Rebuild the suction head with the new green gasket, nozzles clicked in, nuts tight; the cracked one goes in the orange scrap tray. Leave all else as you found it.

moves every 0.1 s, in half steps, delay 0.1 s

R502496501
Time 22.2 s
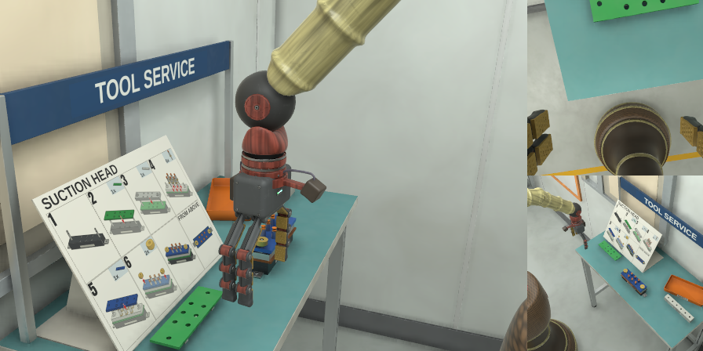C519 R496606433500600500545500589132e571466411

B502498500
B507491500
R503498503 B514482500
B521474501
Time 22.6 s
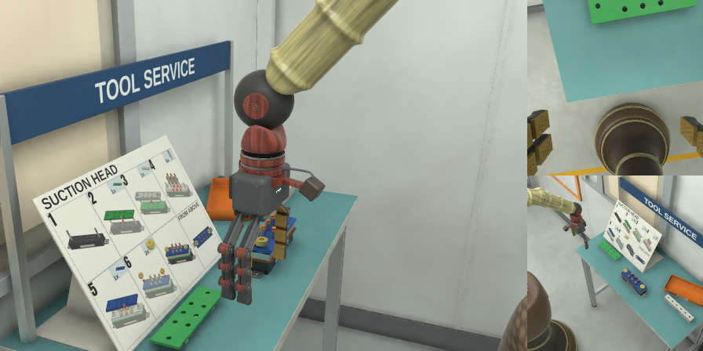C519 R495606435500600501545500589132e570466413

B527467501
B532460501
B536455501
B539451501
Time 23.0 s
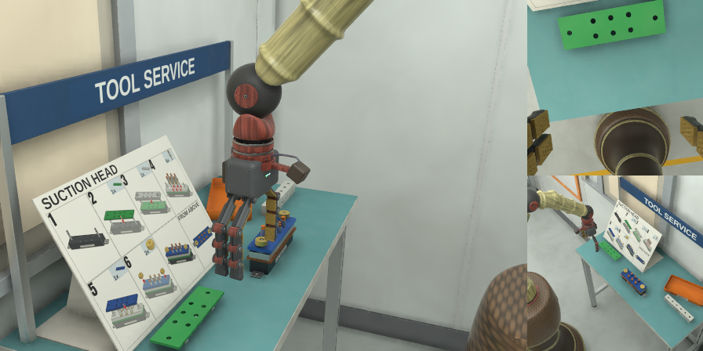C519 R491606453500600500545500589132e567466430

B540450501
B540450501
B538453501
B535457501
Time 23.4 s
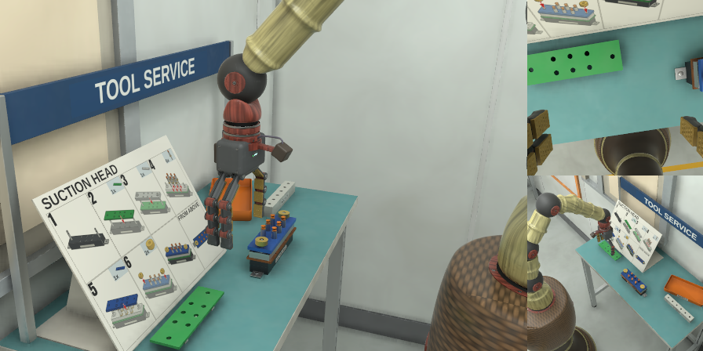C519 R486606479500600500545500589132e562466454

B530462500
B525469500
B518477500
B511486501
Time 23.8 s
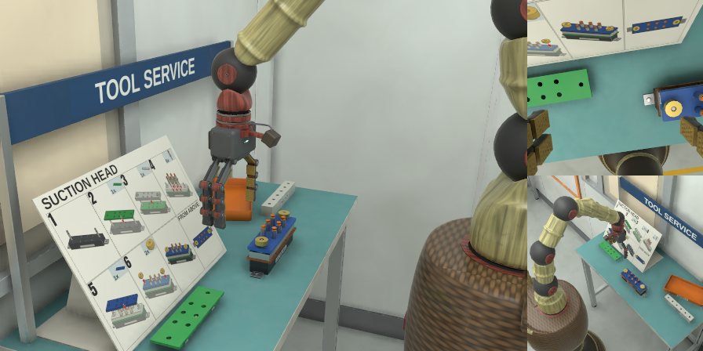C519 R482606497500600500545500589132e558466474

hold
hold
hold
hold
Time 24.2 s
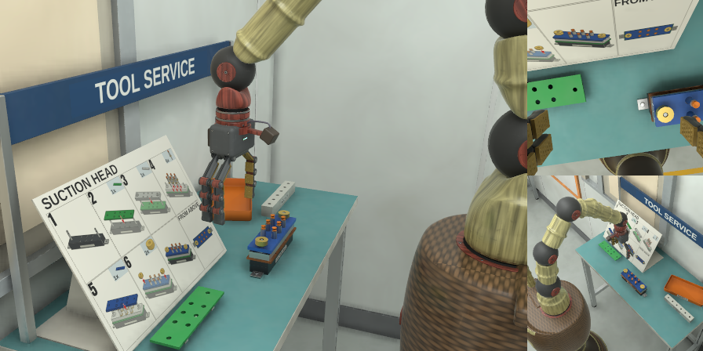C519 R482606499500600500545500589132e557466479

hold
hold
hold
hold
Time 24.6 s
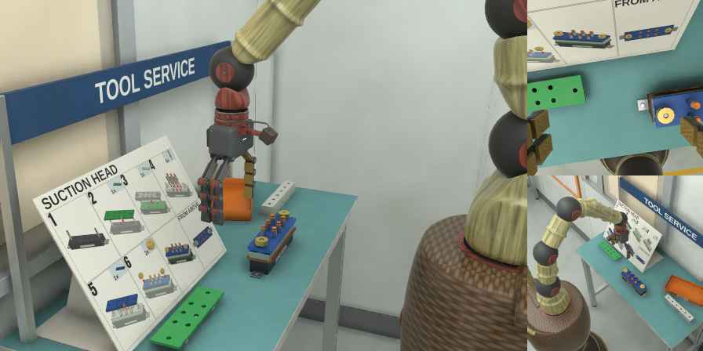C519 R481606500500600500545500589132e557466479

R520506517500534500460
R535516535500572500460
R546524545500600500460
R547524548500612500500
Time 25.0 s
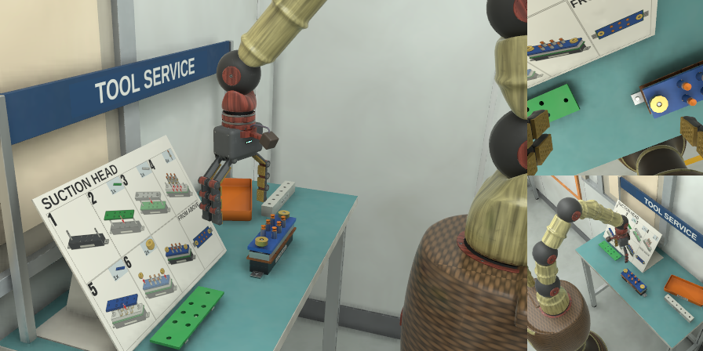C519 R486609504500600500572500570132e557466480

R548524546502616501460
R546522545502614501460
R543522540501600498460
R536518537501580498460
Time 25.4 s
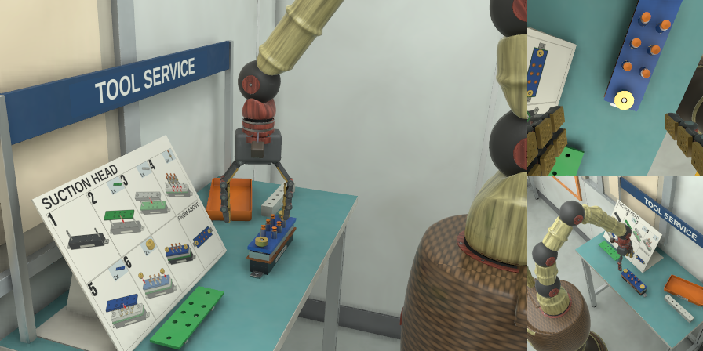C519 R495614513500600500600500494103e559467485

R524510523503546499460
R512502508502516501460
R504498499502500501460
R503498499
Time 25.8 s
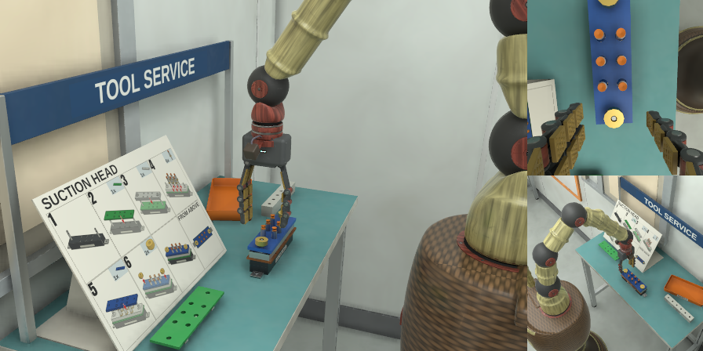C519 R499617517500600500594500466066e560468488

hold
hold
hold
hold
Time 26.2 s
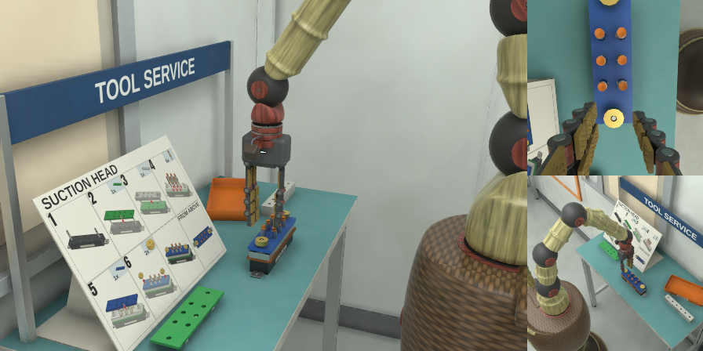C519 R498617517500600501594500467040e560468488

hold
hold
R504494501
hold
R504494501
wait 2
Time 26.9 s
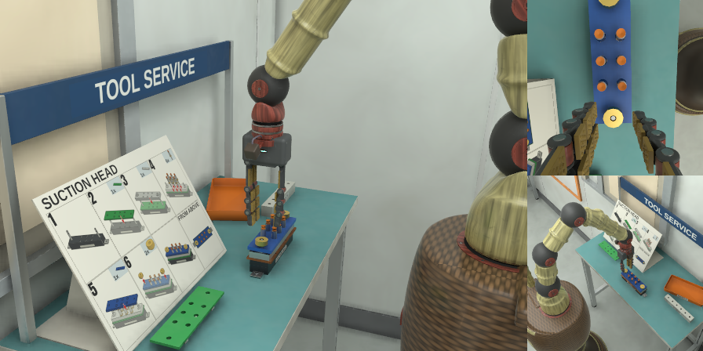C519 R499616517500600501594500467040e560467487

hold
R496504492
R491510484498500499500
R492522485
R498530493
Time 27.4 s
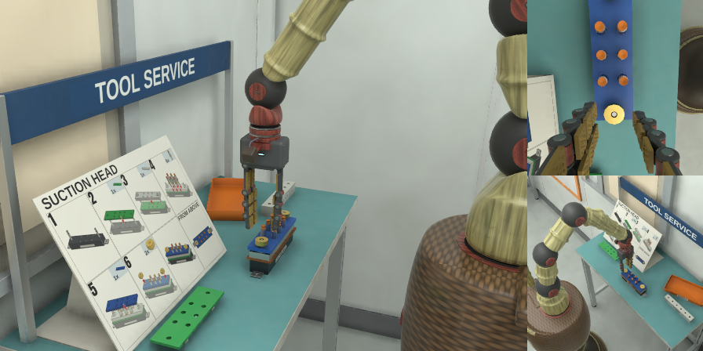C519 R497618515501600500594499467040e559468487

R503534499
R503530503
R504522501
R504514501
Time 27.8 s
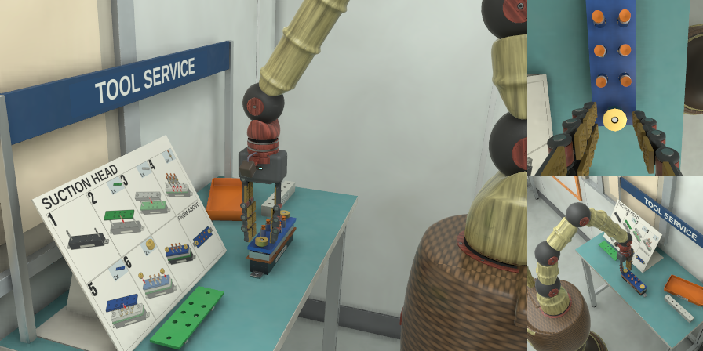C519 R497625515501600500594499467040e554472489

R503506499
hold
R502498501
hold
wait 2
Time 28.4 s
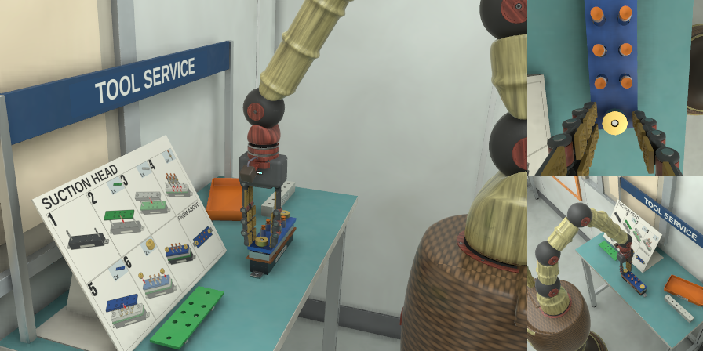C519 R497627515501600500594499467040e553473490

R504496501499500502478
hold
hold
hold
hold
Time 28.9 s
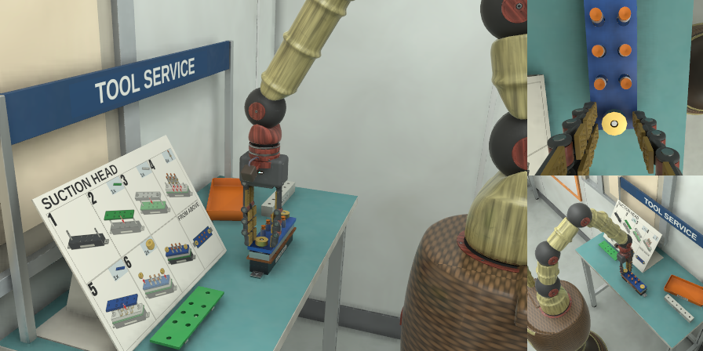C519 R497627515500600499594500467039e553473490

hold
hold
hold
R502498501500500500492
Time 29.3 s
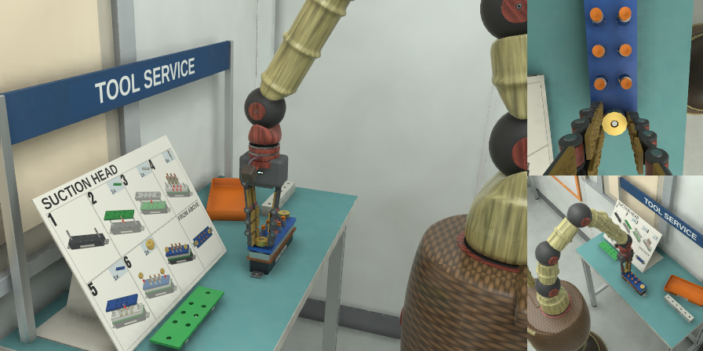C519 R497627515500600500594500467026e553473490

hold
R502498501500474500500
R503498499500428500500
R504496499500392500500
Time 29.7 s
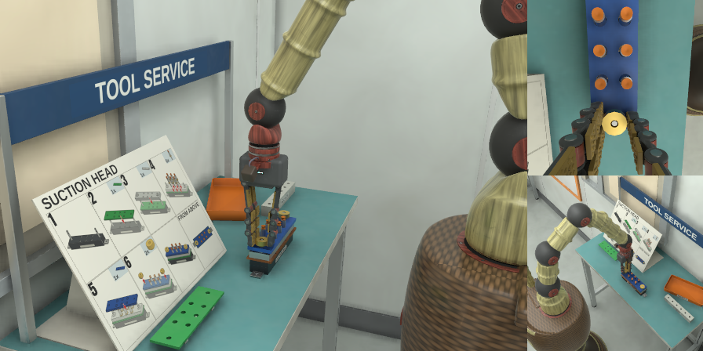C519 R497627515500600500596500473025e553473490

R504496501500380500500
R504496501500380500500
R504496501498380499500
R504496501498378499500
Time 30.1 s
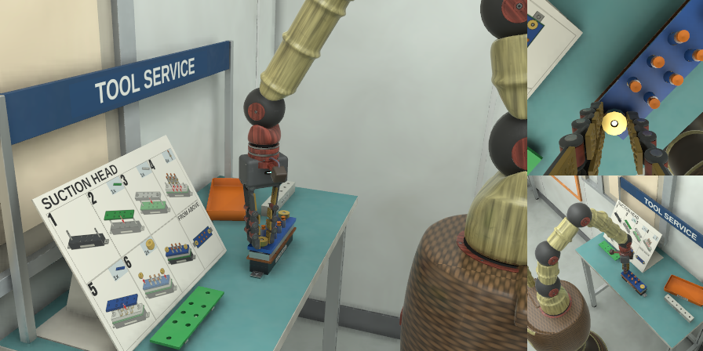C519 R497627515500600500586500551025e553473489

R504496501498378499500
R504498501500378500500
R504498501500378500500
R504498501498378499500
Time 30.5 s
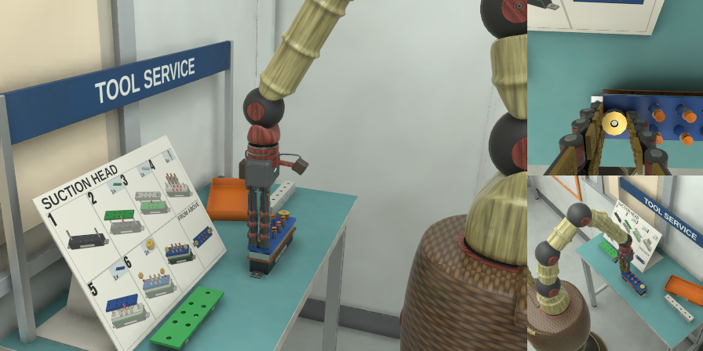C519 R497627515500600500517500599025e553473489

R504498501498378499500
R504498501498378499500
R504498501500378500500
R504498501500378500500
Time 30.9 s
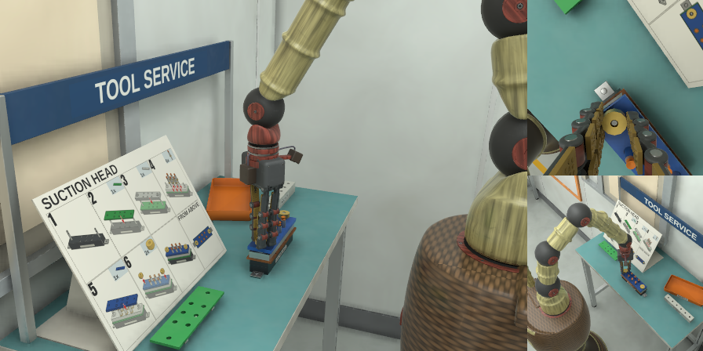C519 R497627515500600500435500576025e553473489

R504498501500378500500
R504498501500378500500
R504498501500380500500
R504498501500380500500
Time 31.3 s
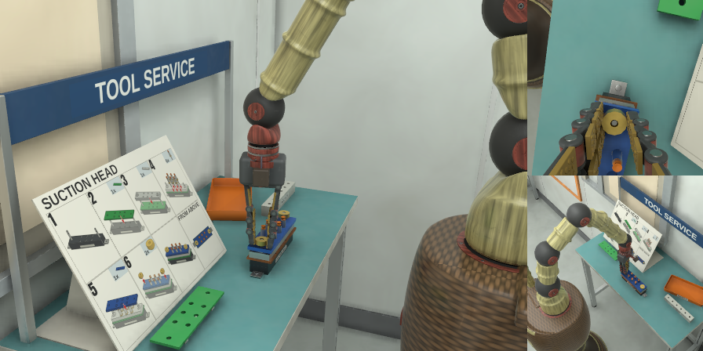C519 R497627515500600500400500499025e553473489

R504496501500378500500
R504498501498404499500
R504498501498450499500
hold
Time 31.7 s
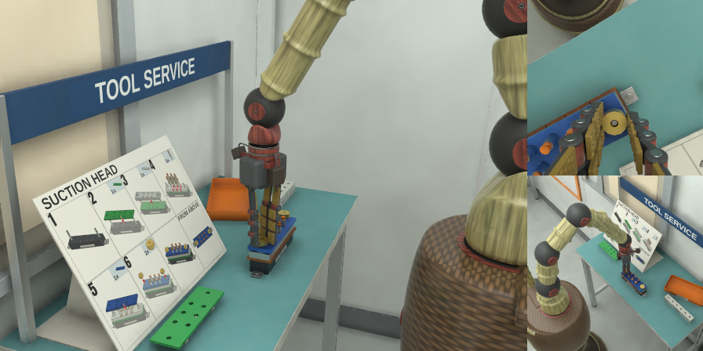C519 R497627515500600500432500427025e553473489

hold
hold
R502498501499500502510
hold
hold
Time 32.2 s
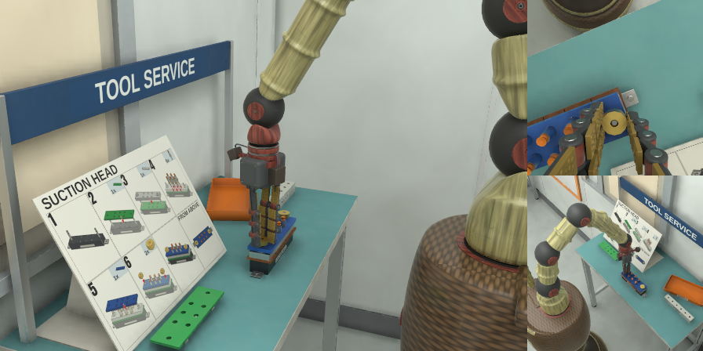C519 R497627515500600500437500423025e553473489

hold
hold
R504496501
R504496501500528500500
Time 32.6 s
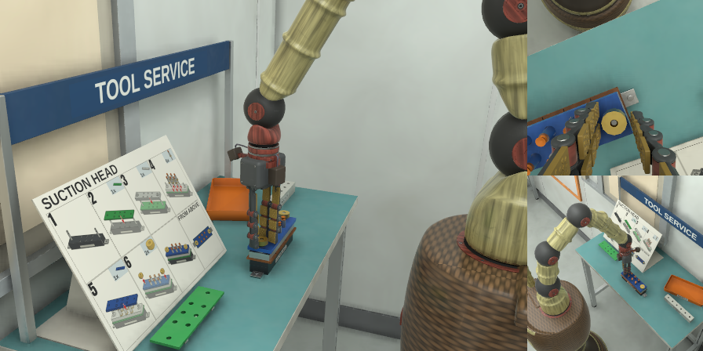C519 R497627515500600500437500423035e553473489

R502496501502574501500
R502496501502610501500
R502496501500622500500
R503498503500624500500
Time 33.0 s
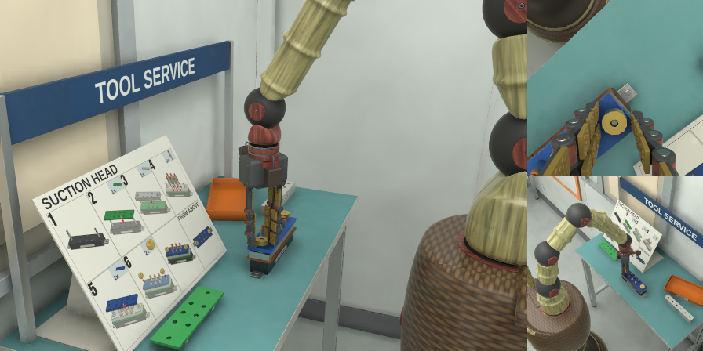C519 R497627515500600500409500458035e554473489

R503498503500626500500
R503498503500626500500
R502496501500624500500
R502496501501624498500
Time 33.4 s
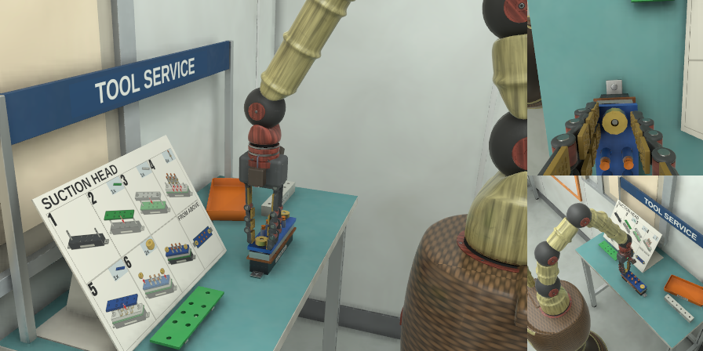C519 R497627515500600500410500544035e554473489

R502496501500624500500
R504496501500624500500
R506498502500624500500
R504498501500624500500
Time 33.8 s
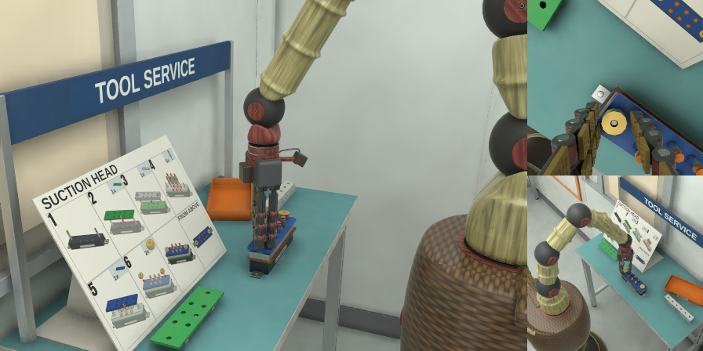C519 R497627515500600500478500598035e554473489

R502496501500624500500
R503496499500626500500
R504496499500626500500
R504498499500624500500
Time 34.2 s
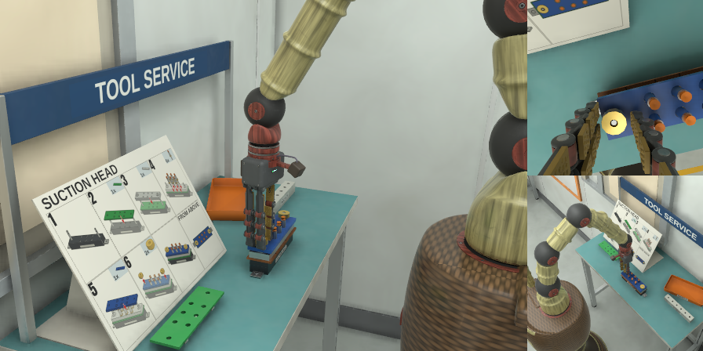C519 R497627515500600500562500578035e554473489

R502496501500624500500
R502496501501624498500
R503496499501624498500
R503498499500624500500
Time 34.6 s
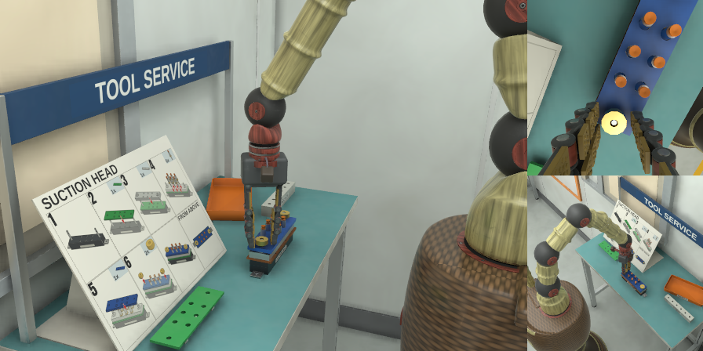C519 R497627515500600500600500500035e554473489

R503498499502624501500
R502496501502624501500
R502496501500624500500e490500505
R502496501500598500500
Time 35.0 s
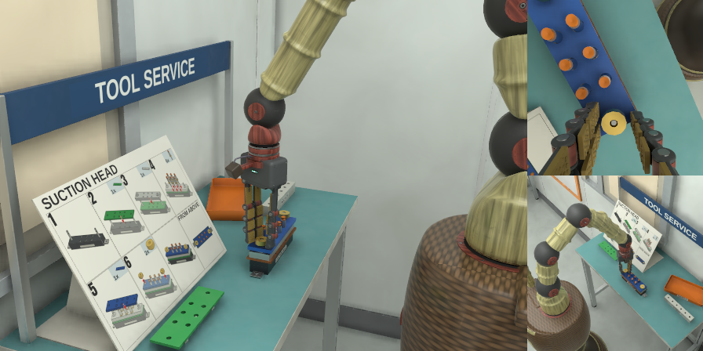C519 R497627515500600500563500423035e554473489

R502498501500550500500
R502498501500514500500
hold
R502496501
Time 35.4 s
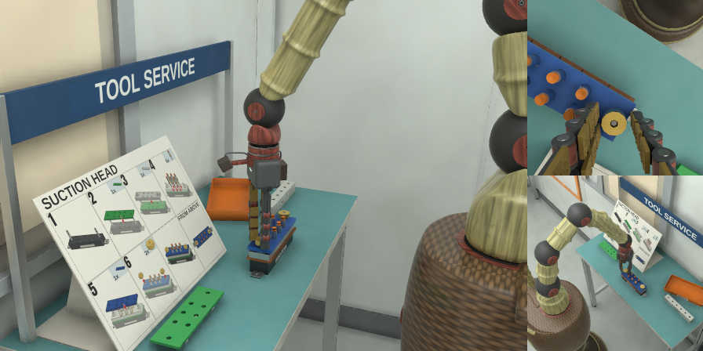C519 R497627515500600500523499403035e553473489

R504498501500500500486
hold
R502496501
hold
hold
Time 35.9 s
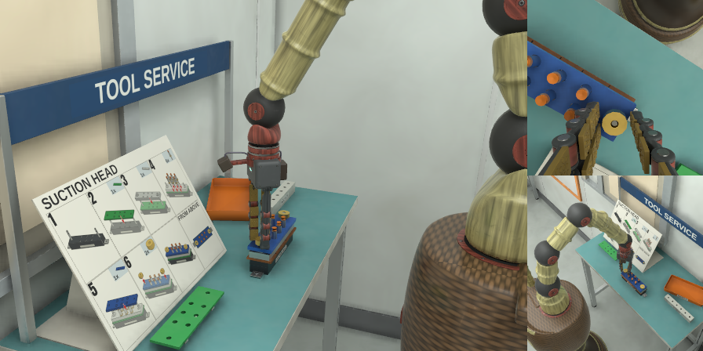C519 R497627515501600500523499403032e553473489

hold
hold
hold
R502496501499472502500
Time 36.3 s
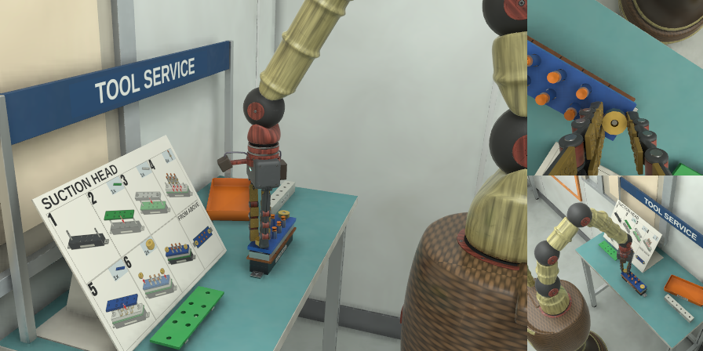C519 R497627515500600500523500403025e553473489

R504496501499426502500
R504496501499390502500
R504496501500378500500
R504496501500376500500
